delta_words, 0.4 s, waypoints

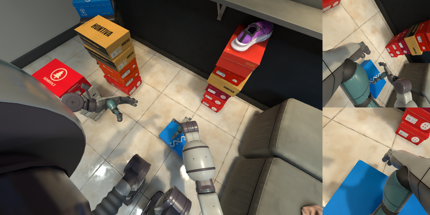R 137 909 235, -34 92 -19, 56 36 75, 119, tips 21 -44 130, 30 160 130, 6 160 132. L -151 560 239, 89 24 -39, -14 -67 -73, 119, tips 21 44 130, 30 -159 131, 6 -160 132. Base. Head 37 65. Camera 1071, 0 91 42, 100 0 0

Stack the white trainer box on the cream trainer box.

R right 53 up 36 near 60 tipaway 4 cw 15 tipleft 21i500500500m500500500 L right 47 down 90 near 3 tipaway 1 tipright 1m500500500
